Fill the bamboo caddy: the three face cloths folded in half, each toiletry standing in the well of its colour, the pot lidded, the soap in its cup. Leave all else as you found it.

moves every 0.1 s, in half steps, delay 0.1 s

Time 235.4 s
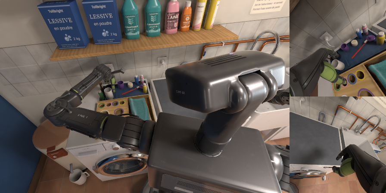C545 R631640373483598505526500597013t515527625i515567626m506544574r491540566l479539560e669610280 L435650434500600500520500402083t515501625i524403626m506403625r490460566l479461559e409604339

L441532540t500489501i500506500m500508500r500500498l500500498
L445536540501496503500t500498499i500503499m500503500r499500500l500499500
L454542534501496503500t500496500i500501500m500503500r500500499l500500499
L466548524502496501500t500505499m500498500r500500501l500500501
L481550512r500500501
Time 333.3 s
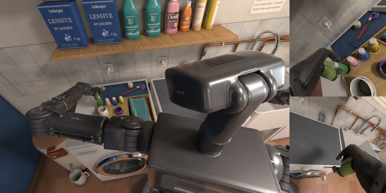C545 R631640373483599505526500597013t515527625i515567626m506544574r491540566l479539560e669610280 L410666418500600500505500400025t515472624i524433625m507431625r490458556l478458551e406593324

L501502496503500499500
L502506494503500497500
L502508494
L503506497501500498500
L503508499
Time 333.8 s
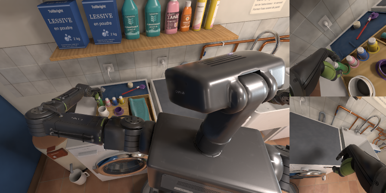C545 R631640373483599505526500597013t515527625i515567626m506544574r491540566l479539560e669610280 L411668418502600501506501400025t515472624i524433625m507431625r490458556l478458551e406593323

L501508498
L501504498
L501500498
Lt502489498i499505499r500499499
hold
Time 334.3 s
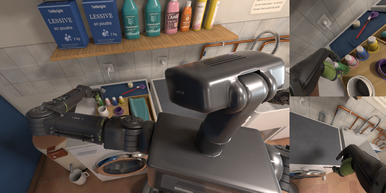C545 R631640373483599505526500597013t515527625i515567626m506544574r491540566l479539560e669610280 L411669418502600501506501400025t515472624i524433625m507431625r490458556l478458551e406593324

hold
L501502498
L501510498
L503514499
L503512499502500501500
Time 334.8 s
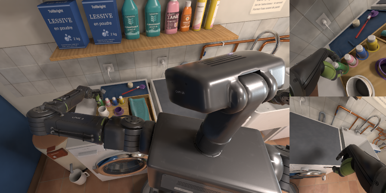C545 R631640373483599505526500597013t515527625i515567626m506544574r491540566l479539560e669610280 L411672418502600501506501400025t516472624i524433625m507431625r490457556l478458551e406594325

L501510498
L501510498
L501506498
L501504498
hold
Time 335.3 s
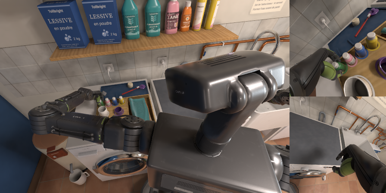C545 R631640373483599505526500597013t515527625i515567626m506544574r491540566l479539560e669610280 L411674418502600502506501400025t516472624i524433625m507431625r490457556l478458551e406594326

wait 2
Lt500492498i499504499m500505499
Lt500497500i500501500m500502500
Lt500501500i500499500m500499500
Lt500503500i500497500m500497500
Lt500505500i500495500m500495500
Lt499512500i500490500m500489500r500502504l501502502
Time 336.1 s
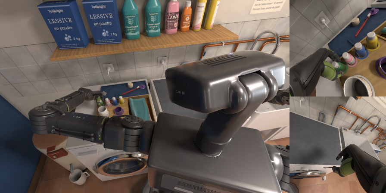C545 R631640373483599505526500597013t515527625i515567626m506544574r491540566l479539560e669610280 L411675418502600501506501400031t516475624i524430625m507428625r490457556l478458551e406594326

L503498499t499509500i500492500m500493500l501503503
Li500495500m500498500r500502507l500502506
Ll500501504
L501496498r500500504
Lr500500502l501500502
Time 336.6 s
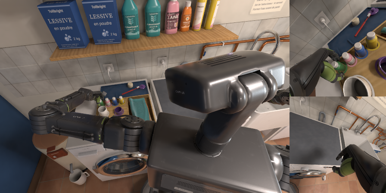C545 R631640373483599505526500597013t515527625i515567626m506544574r491540566l479539560e669610280 L411675418502600501506501400047t515484624i524422625m507423625r490459564l479461558e406594326

Lr500500502
Lr500500502l500500502
hold
Ll500500501
L501496498
L501484498
L501470498e498502489
L501458498
L503450503
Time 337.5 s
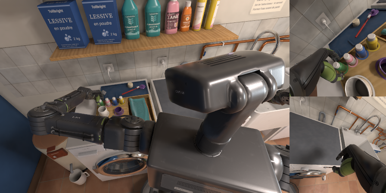C545 R631640373483599505526500597013t515527625i515567626m506544574r491540566l479539560e669610280 L411671418502600501506501400047t515484624i524422625m507423625r490459566l479461559e406594323

L503450514
L506456530
L510470542499496502500
L512484545499492504500
L513492541497492503500
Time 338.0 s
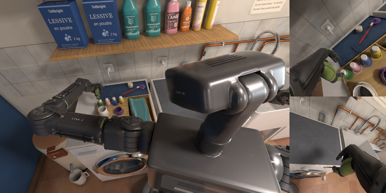C545 R631640373483599505526500597013t515527625i515567626m506544574r491540566l479539560e669610280 L412660423502600501507501400047t515484624i524422625m507423625r490459566l479461559e406595326

L509494533
L507496517
L503496503
hold
hold
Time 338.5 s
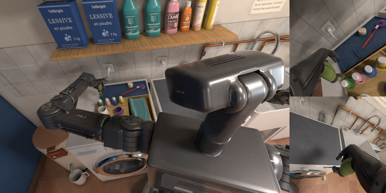C545 R631640373483599505526500597013t515527625i515567626m506544574r491540566l479539560e669610280 L414660431500600500510500401047t515484624i524422625m507423625r490459566l479461559e407598333

hold
L501498498t499503501i499496501m499504498
Lt500512501i497487501m498520488
Lt500521500i495479500m499528472
Lt500524498i493480498m500528458
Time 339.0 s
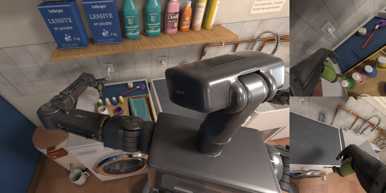C545 R631640373483599505526500597013t515527625i515567626m506544574r491540566l479539560e669610280 L414660431500600500510500401054t515495626i521409627m504442612r490459566l479461559e407598333

Li494485497m502514463
Lt500509498m501505478
hold
Lm500500497
L501498498500498500500t500495502i500505502m500500499
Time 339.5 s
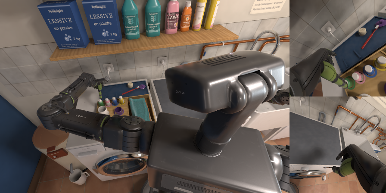C545 R631640373483599505526500597013t515527625i515567626m506544574r491540566l479539560e669610280 L414660431500600500510500401072t515512623i515394624m506456575r490459566l479461559e407598333

L506498502501498503500t500489502i500511502
L512496509501498503500t500488501i500511501
L518496515499496502500t500488500i500512500
L522496521501496504500t500493500i500510500
L527498525500494506500i500512500
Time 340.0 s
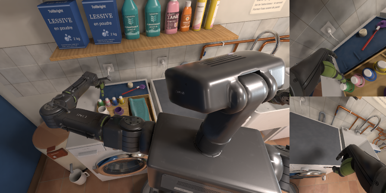C545 R631640373483599505526500597013t515527625i515567626m506544574r491540566l479539560e669610280 L417660434498600500513500401047t515496626i515411625m506456574r490459566l479461559e408600337

L535498527500492506500t500497498i500512500
L540498531499492508500t500492499i500511500
L545498535499492508500t500490500i500512500
L548498538501492509500t500489500i500512500
L548500537500490511500t500489500i500506500
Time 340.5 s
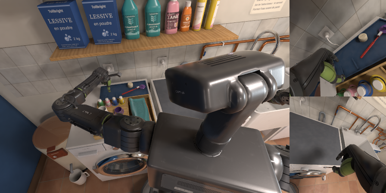C545 R631640373483599505526500597013t515527625i515567626m506544574r491540566l479539560e669610280 L428660444491600499521500402029t515487625i515429626m506456574r490459566l479461559e413606349

L550502533498490510500t500490500i500506500
L552502532499492508500t500490500
L551502529501492509500t500499500
L552502527500490511500t500492498i501511497m500500499r500500499l500500499
L557504525498490510500t500496500i500501500m499500500r500500501l500500501
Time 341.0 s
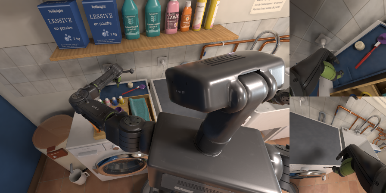C545 R631640373483599505526500597013t515527625i515567626m506544574r491540566l479539560e669610280 L440662452484599497529501404016t515476624i515435626m506456574r490459566l479461559e421610360

L561506524498492510500t501492498i501506498m500500499r500501500l501500500e551508554
L562510522498494510500t501486496i501511496m500500497r500500497l500499498
L565510521498494510500t500500501i499496501m501500500r499500500l500499500
L565514519497494509500m500500501r500500501l500500501
L563516520498492510500r500500502
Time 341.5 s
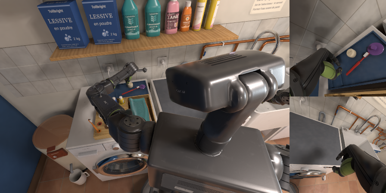C545 R632640373483599505526500597013t515527625i515567626m506544574r491540566l479539560e669609280 L458666459474596492536502407006t515468624i516439625m507456573r490460565l479461559e439615376

L558518521498492510500
L555522520498494510500t500501500i500499500
L547524517498494510500
L537524515497494508500
L527522514498494506500
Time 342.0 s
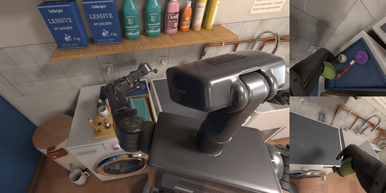C545 R632640373483598505526500597013t515527625i515567626m506544574r491540566l479539560e669609280 L471672464467594488542503409010t515471625i515436626m506456574r490460566l479461560e454618384

L517524511501496504500
L512526509
L505524508
L502520507
L501516503
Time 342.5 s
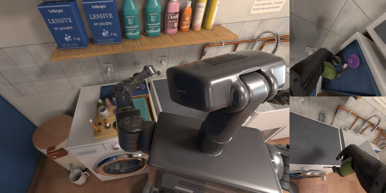C545 R632640373483598505526500597013t515527625i515567626m506544574r491540566l479539560e669609280 L475680468465593486544503410010t515471624i515436625m506456574r490460566l479461560e465622387

L500508500
hold
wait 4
L496498499
hold
hold
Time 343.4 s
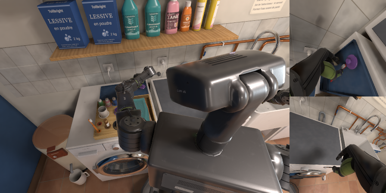C545 R632640373483598505526500597013t515527625i515567626m506544574r491540566l479539560e669609280 L475681468465593487544504410010t515471624i515436625m506456574r490460566l479461560e466622387

hold
L501504498
L503508497
L503512497
L501512498
L501508498
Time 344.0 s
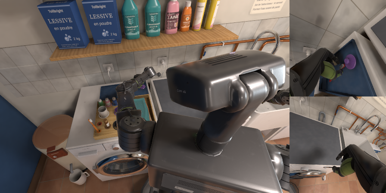C545 R632640373483598505526500597013t515527625i515567626m506544574r491540566l479539560e669609280 L476683468465593487544503410010t515471624i515436625m506456574r490460566l479461560e467624387

L499504497
L499502497
hold
hold
hold
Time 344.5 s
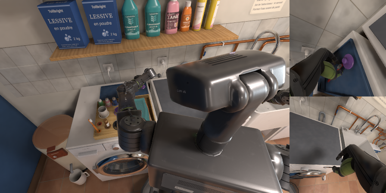C545 R632640373483598505526500597013t515527625i515567626m506544574r491540566l479539560e669609280 L476685468465593487544504410010t515471624i515436625m506456574r490460566l479461560e468624386

Lt500494500i500505500
hold
Li501506500
Lt500495500i501506500
Lt500495500i501506500
Lt500495500i501506500
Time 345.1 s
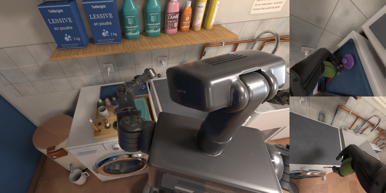C545 R632640373483598505526500597013t515527625i515567626m506544574r491540566l479539560e669609280 L476685468465593487544504410000t515464625i516443626m506456574r490460566l479461560e468624386

Lt500497498i500504498
Lt501493497i501508496m500500497r500500497l500500498
Ll501500497
Lt501490498i502508498m500500497r500500497
Li501508498m500500497r500500497l501499497
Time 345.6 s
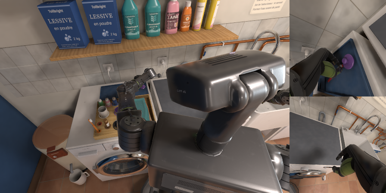C545 R632640373483598505526500597013t515527625i515567626m506544574r491540566l479539560e669609280 L476685468465593487544504410000t515464624i516444625m506456571r490460563l479461557e468624386

Li501509498m500500497r500500497
hold
Lt501492497m500500497r500500497l500500498
hold
hold
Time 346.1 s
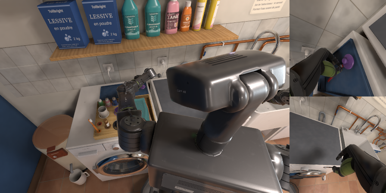C545 R632640373483598505526500597013t515527625i515567626m506544574r491540566l479539560e669609280 L476685468465593487544504410000t515463625i516444626m506456567r490460560l479460554e468624386

L498496499m500499498r500499499l500499499
L498492499
L499488497
L497486497m500500499r499499499l500499499
L499484497
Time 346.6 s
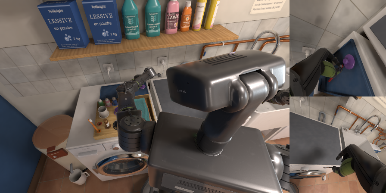C545 R632640373483598505526500597013t515527625i515567626m506544574r491540566l479539560e669609280 L476683468465593487544504410000t515464625i516444626m506455565r490459558l479459553e467623387

L499482497
L499482497
L499482497e499486504
L499488497
hold
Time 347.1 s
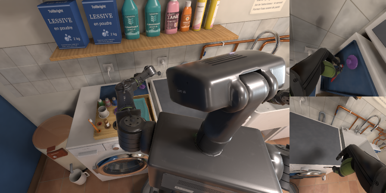C545 R632640373483598505526500597013t515527625i515567626m506544574r491540566l479539560e669609280 L476679468465593487544504410000t515464625i516444626m506455565r490458557l478458552e466621387

hold
hold
L499496497501500496500
L497494497502500494500
L495492496503502492500
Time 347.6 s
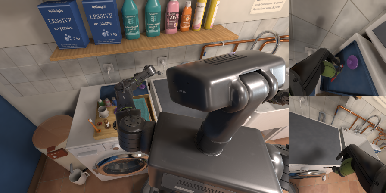C545 R632640373483598505526500597013t515527625i515567626m506544574r491540566l479539560e669609280 L476679468467594487544503410000t515464625i516444626m506455565r490458557l478458552e464621387

L497492497503502491500
L495492496504500489500
L495492496504502489500
L495490496505502487500
L493488495505502485500
